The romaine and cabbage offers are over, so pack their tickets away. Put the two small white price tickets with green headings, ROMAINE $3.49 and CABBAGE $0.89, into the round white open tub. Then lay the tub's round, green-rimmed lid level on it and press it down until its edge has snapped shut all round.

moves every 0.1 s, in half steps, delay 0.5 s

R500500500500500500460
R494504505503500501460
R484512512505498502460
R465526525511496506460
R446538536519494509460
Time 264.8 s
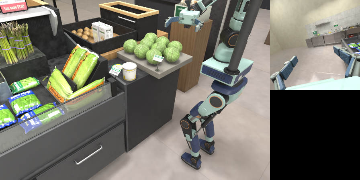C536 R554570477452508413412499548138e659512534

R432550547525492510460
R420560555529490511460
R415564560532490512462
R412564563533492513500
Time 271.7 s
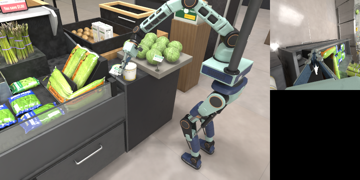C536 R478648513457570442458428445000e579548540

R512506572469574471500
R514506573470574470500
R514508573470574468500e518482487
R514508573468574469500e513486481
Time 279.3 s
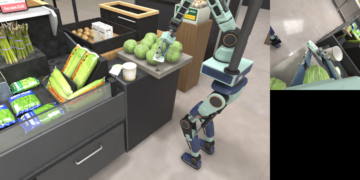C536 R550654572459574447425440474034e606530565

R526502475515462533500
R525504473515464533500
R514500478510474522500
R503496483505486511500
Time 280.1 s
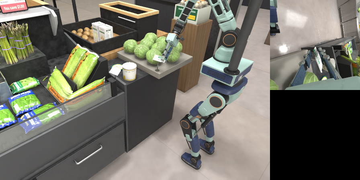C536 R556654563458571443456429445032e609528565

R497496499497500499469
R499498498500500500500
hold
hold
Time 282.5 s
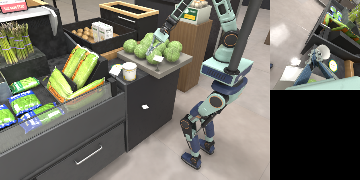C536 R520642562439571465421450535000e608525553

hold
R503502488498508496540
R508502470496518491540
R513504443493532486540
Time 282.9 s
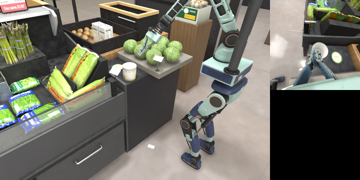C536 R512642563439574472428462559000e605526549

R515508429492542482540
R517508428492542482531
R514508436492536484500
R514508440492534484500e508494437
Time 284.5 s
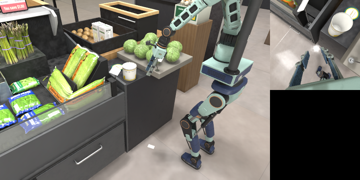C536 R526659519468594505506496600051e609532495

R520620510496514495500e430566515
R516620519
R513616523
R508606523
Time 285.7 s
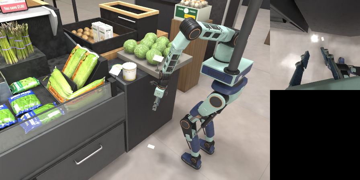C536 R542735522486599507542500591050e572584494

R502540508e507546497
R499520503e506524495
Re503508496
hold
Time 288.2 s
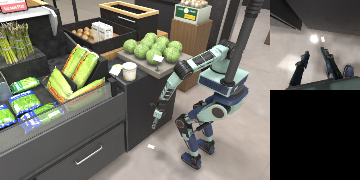C536 R544789528485599507542500591051e572641492

R500538500e500540500
R500538500e500538500
R500538500e500540500
R500538500e500540500
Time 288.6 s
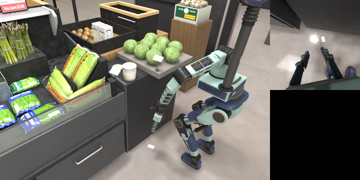C536 R544799528485599507542500591050e572651493

R500538500e500540500
R500540500e500540500
R500538500e500540500
R500538500e500538500
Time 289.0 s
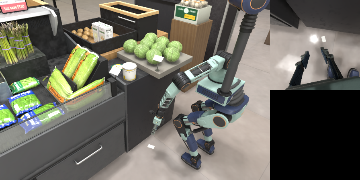C536 R544808528485599507542500591051e572659493

R500538500e500538500
R500538500e500538500
R500538500e500538500
R500536500e500538500
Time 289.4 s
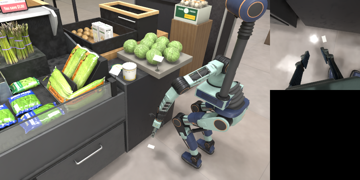C536 R544816528485599507542500591050e572668493

R500536500e500536500
R500536500e500536500
R500536500e500536500
R500532500e501534497
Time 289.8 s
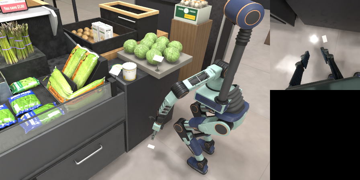C536 R544825528485599507542500591051e572676493

R500536500e499536498
R500540500e500542500
R500542500e500542500
R500542500e500542500
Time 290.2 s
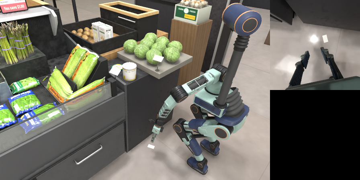C536 R544833528485599507542500591051e572684493

R500542500e500542500
R500542500e500542500
R500540500e500540500
R500538500e500540500
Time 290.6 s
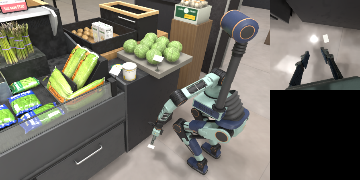C536 R544841528485599507542500591051e572693492

R500536500e499538498
R500530500e500532496
R500524500e499524498
R500516500e501518497
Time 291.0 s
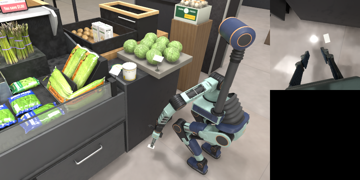C536 R544850528485599507542500591051e572702492

R500510500e500510500
Re499506503
hold
hold
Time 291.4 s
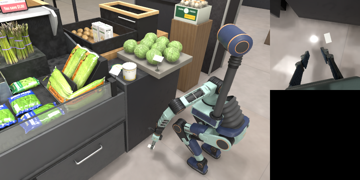C536 R544858529485599507542500591051e572709492

hold
hold
R499510512
R499522527
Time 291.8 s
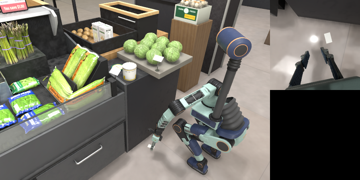C536 R544859529485599507542500591051e572710492

R500536547e494542529
R497544559e493552541
R497548565500498500500e493556547
R498550567e496558553
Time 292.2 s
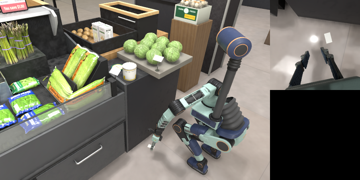C536 R544860529485599507542500591050e572711493

R498550563e500556553
R498550561500500500500e503554554
R498546543e507548543
R499542527e509542533
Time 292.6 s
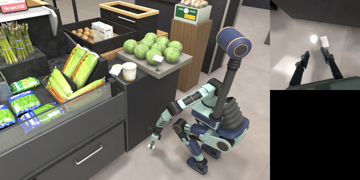C536 R543869541486599507541500591050e570721502

R499530512
R501522502
R499510498
hold
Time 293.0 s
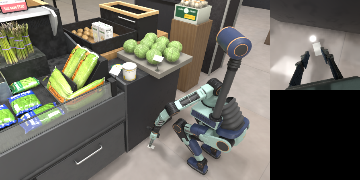C536 R543880554487599506541500591050e570733513

R498500501
hold
R500502500500500500494
R500508500
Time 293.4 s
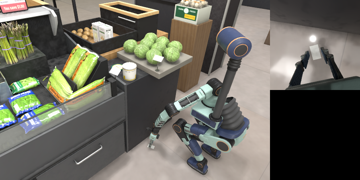C536 R543885555486599506541500591051e572737517

R499514498
R499514498
R500512500e500506515
R498510501e499502521
R500508500e497500517
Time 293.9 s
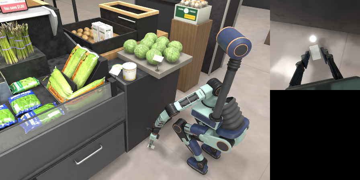C536 R543886555486599506541500591045e572738517

R500506500
hold
hold
R500506500498500501495
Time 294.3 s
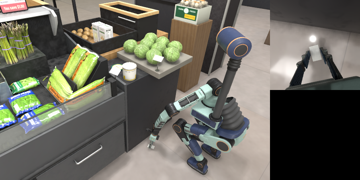C536 R543889555486599507541500591044e572739520

hold
hold
hold
R498506496498500501497
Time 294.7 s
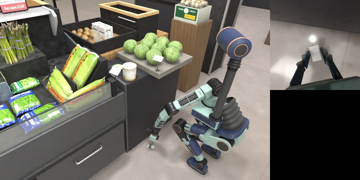C536 R543889555486599507541500591045e571739521

hold
hold
hold
hold
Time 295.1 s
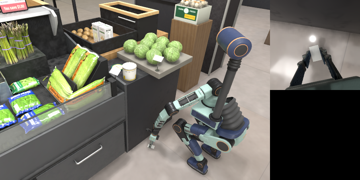C536 R543889556486599507541499591040e571739522

hold
R502500499
R502496499500500500507
hold
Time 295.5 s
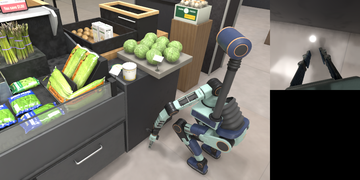C536 R543889555486599506541500591037e571739522

R500498500
hold
hold
R500504500
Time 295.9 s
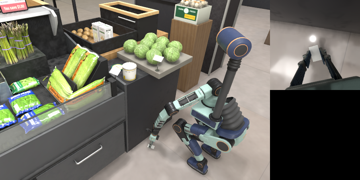C536 R543888555486599506541500591037e571738521

R500506500
R500508500
hold
hold
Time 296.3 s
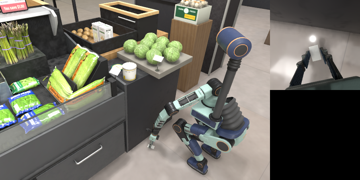C536 R543888555486599507541500591044e571738521

R500506500498500501494
hold
hold
hold
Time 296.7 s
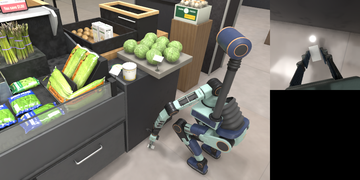C536 R543889555487599507541499591044e571738522

hold
hold
R497504495
R497502495
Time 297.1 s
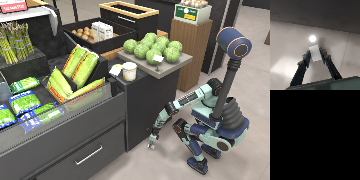C536 R543889556487599507541499591039e571738522

R497500495
R498498496
R499496498
R500494500
R500490500
R498488501
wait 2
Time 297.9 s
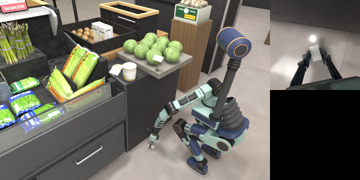C536 R543888555486599506541500591038e571738522

hold
hold
R517502494498500492506
R530504488495498485500e494494520
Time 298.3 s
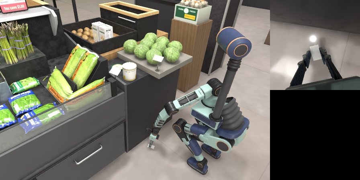C536 R543886555486599506541500591038e570736521

R519506493492498482500e501506517
R505508497492500482500e511522508
R502508504497500488500e512524501
R501510502500500496500e509518500
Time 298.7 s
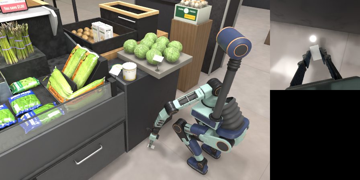C536 R544886555489599505541500591038e570736522

R500514500e508516503
R500512500e506514504
R500510500e504512500
R500510500500500500492
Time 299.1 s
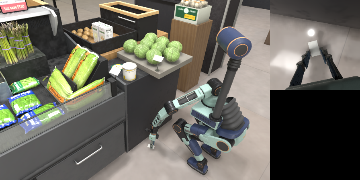C536 R546888554500600501540500592044e571739524

hold
hold
hold
hold
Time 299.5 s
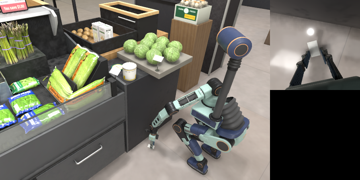C536 R547889554500600501540499592044e572740524

hold
R504508498
R504504498
R504502500
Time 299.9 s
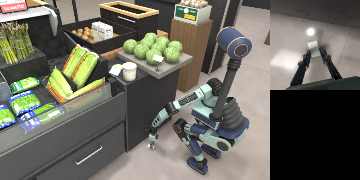C536 R546889554500600500540500592037e572740524

R503500501
hold
R500496500
R500494500
R497492499
R500490500
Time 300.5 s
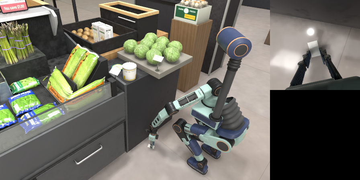C536 R546889554500600500540499592037e572740524

R502492499
hold
hold
R501504502500500500508
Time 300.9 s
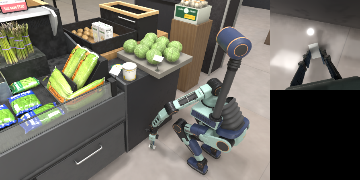C536 R546888554500600501540499592037e571739524

R501506502
R501508502500502500500
R500510500
R502512499
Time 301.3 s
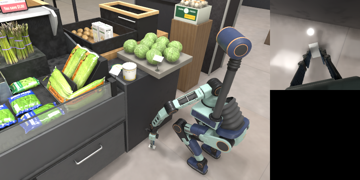C536 R547887554500600501540499592037e571737524

R500510500
hold
R500506500501500502493
hold
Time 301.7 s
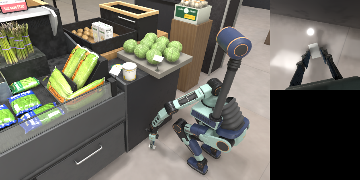C536 R547888554500600500541499591045e571739524

R500506500500500500500
hold
hold
R501504502
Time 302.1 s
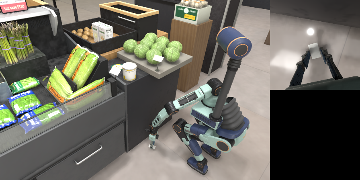C536 R547889554500600501541500591044e572740525

hold
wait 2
R500502500
hold
R500500500
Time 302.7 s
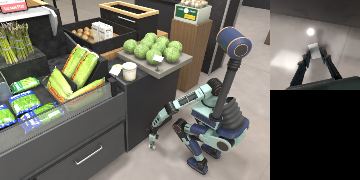C536 R547889554500600500541500591038e572740525

R500498500
R500496500
R500494500
R500494500
R500494500
R500496500
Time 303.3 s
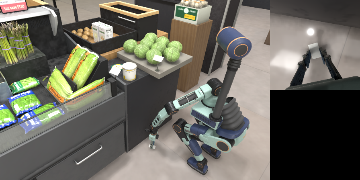C536 R547889554500600500541500591038e572740525

hold
hold
R488498503503498512505e492486511
R481498507508498523500e488478517
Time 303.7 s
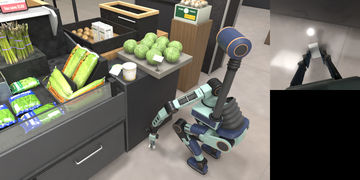C536 R547887554500600500541500591038e571738525

R491500504510498522500
R504504500508500516500e507506468
R504504498507500514500
R498506501505500511500
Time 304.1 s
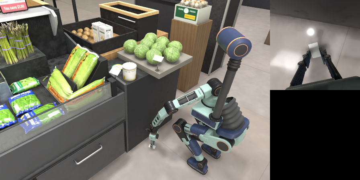C536 R546887554496600501540500591038e570737525

R498510501
R497514499
R499516498
R499520498
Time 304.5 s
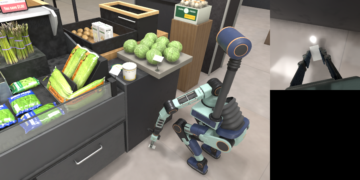C536 R545888555483598508540500592041e571737520

R499526498
hold
hold
R502528499499500503493
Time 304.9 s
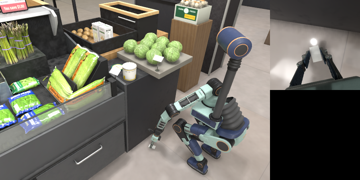C536 R545889555481598509540499592043e572739518

hold
hold
R499528498
hold
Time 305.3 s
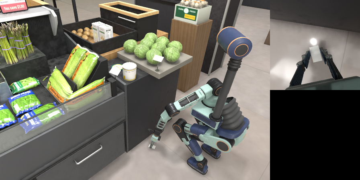C536 R545889555482598509540499592044e572739519

hold
R501528497501500502490
hold
hold
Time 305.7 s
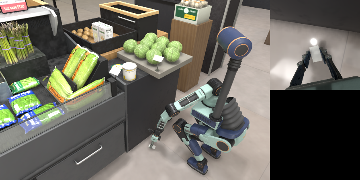C536 R545889555482598509540499592042e572739519

R504528500
R508528498498500501490
hold
R507528497500500500505
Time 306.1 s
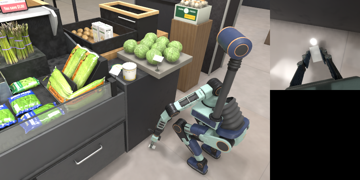C536 R545888555481598509540499592035e572739518

R507528497499500498507
hold
hold
hold
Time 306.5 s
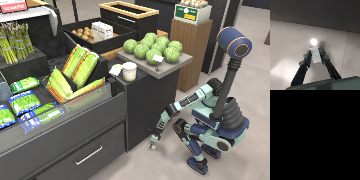C536 R544889555481598509540499592026e572739518

R507520497
R507514497
R508508498
R508502498
